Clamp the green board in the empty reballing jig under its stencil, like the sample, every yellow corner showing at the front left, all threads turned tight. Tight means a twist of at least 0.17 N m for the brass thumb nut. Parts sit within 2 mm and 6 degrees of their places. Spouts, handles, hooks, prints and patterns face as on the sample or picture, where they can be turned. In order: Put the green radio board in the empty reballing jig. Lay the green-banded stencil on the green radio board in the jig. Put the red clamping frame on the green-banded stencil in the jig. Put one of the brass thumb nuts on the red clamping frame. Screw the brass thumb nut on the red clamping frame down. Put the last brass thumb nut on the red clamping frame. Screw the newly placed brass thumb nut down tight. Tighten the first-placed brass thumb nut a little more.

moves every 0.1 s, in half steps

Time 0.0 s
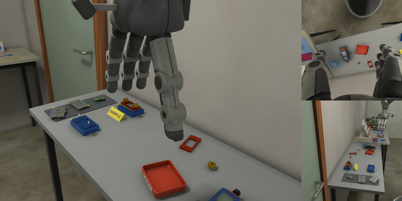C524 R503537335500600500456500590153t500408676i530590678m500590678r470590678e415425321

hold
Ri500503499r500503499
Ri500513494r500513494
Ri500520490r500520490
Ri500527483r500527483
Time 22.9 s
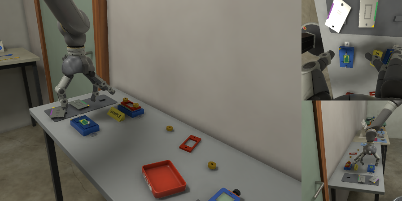C524 R438591449500600500572500569091t500436676i530622659m500550678r470625657e410450386

R492500523t500509500m500488500
R492500523t500510500m500488500
R491500521500498500500t500510500m500488500
R491500521t500509500m500495500
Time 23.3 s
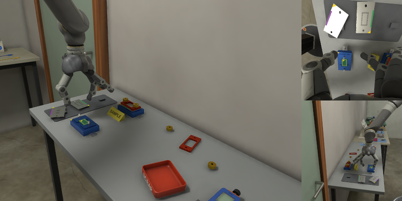C524 R436591454500600500571500570066t500447676i530622659m500536678r470625657e409453389

R491498521t500511500m500495500
R491500521t500512500
R491500521500498500500t500512500
R492500523t500507500
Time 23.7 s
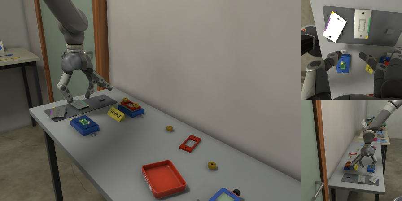C524 R434591459500600500571500571050t500459676i530622659m500532678r470625657e408455391

R491498524t500505499i500501499m500490498r500499501
R491500521t500502500i500503497m500500499r500500499
R491500521500498500500t500504499i500503498m500496499r500499500
R491500521t500504500i500504496m500505501r500501499
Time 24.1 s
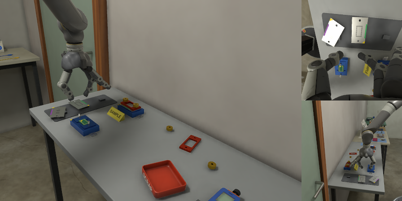C524 R431591464500600500570500571042t500463676i530623659m500529677r470620661e407457394

R492500523i500503497r500503497
R492500523r500503497
R491500521r500505496
R491500521500498500500
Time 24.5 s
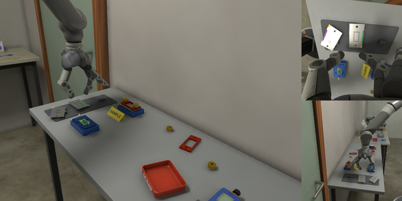C524 R429591469500600499570500572043t500466676i530625657m500532678r470621660e406460396

R491500521r500505496
R492502523
R491504521
R491504521
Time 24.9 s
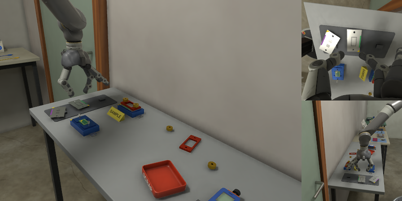C524 R428592474500600499569501572043t500466676i530625657m500532678r470625657e405463399

R491506521503498500500
R492510520
R493512519
R493514516500500500500
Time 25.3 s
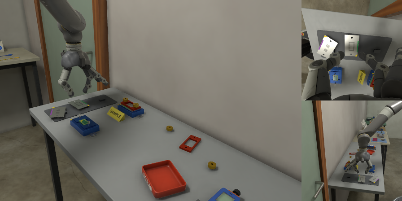C524 R426594479500600500569500573043t500466676i530625657m500532678r470625657e404466401

R496520510
R497522506
R499520501
hold
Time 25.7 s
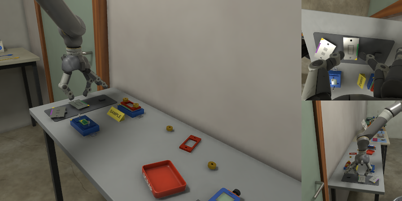C524 R425599480500600500569500573043t500466676i530625657m500532678r470625657e404470404

hold
hold
hold
R501516501
R503532500
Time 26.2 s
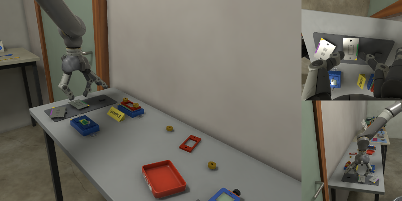C524 R425600480500600500569500573043t500466676i530625657m500532678r470625657e404471404

R503534500
R500526500
R499512499
hold
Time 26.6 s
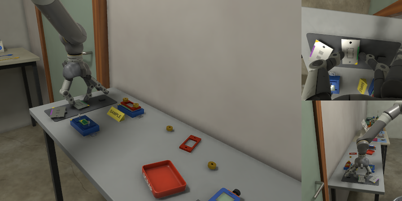C524 R425606480500600500569500573043t500466676i530625657m500532678r470625657e405475406

R500500500
hold
Rt500504500m500496500
Rm500495500
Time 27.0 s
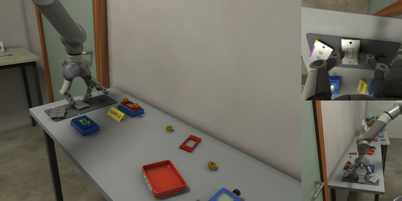C524 R425606480500600500569500573040t500467676i530625657m500530678r470625657e405475406

Rt500504500m500495500
Rt500504500m500495500
Rt500504500m500495500
Rt500504500m500495500
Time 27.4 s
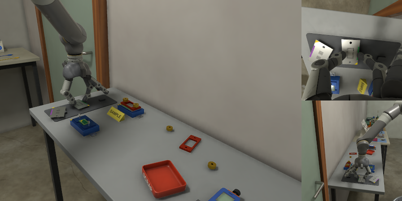C524 R425606480500600500569500573031t500471676i530625657m500525678r470625657e405475406

Rt500504500m500499500
Rt500502499i500499501m500496498r500499501
Rt500504499i500493506m500491497r500495504
Rt500504498m500490497r500493506
Ri500492506r500493506
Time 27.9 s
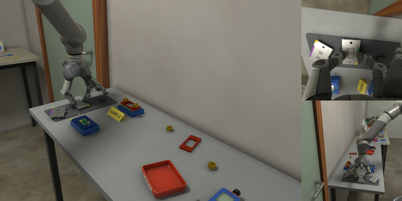C524 R426606480500600500569500573029t500473676i530620661m500525678r470621660e405475406

R499496499i500492506r500492506
R499490499t500504499i500492506r500492506
R500482500i500492505r500492506
R501476499i500492505r500492505
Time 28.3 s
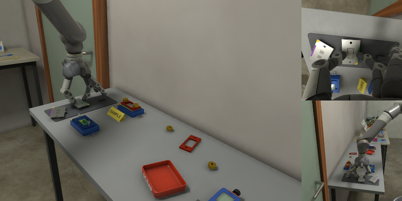C524 R425604480500600500569500573029t500472675i530611668m500524678r470612667e405473405

R501466499i500492505r500492505
R500460500i500492505
R500472500i500492505r500494503
hold
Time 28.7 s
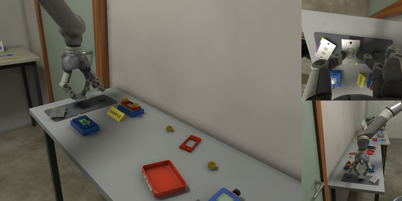C524 R425597480500600500569500573029t500472675i530601674m500524678r470603673e404469403

hold
Ri500499500r500496502
R501496499500498500500
R505484489500488500500r500496502
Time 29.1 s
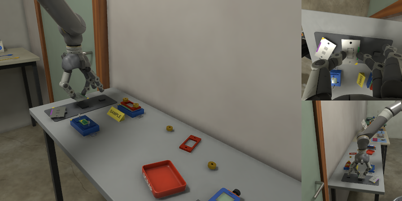C524 R425597480500600500569500573029t500472676i530598675m500524678r470599675e404469403

R509474476500474500500i500498501r500497501
R516478460500444500500
R519486451500418500500
R519494451499408501500
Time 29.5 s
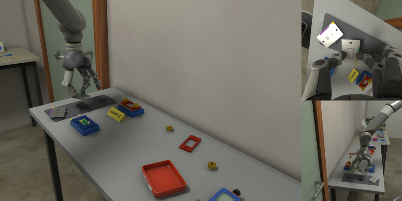C524 R429592472500600501534499594029t500472676i530596676m500524678r470595676e410462397

R517498453497404500500
R517500456500404500500
R515500459500406500500
R516498460499406501500
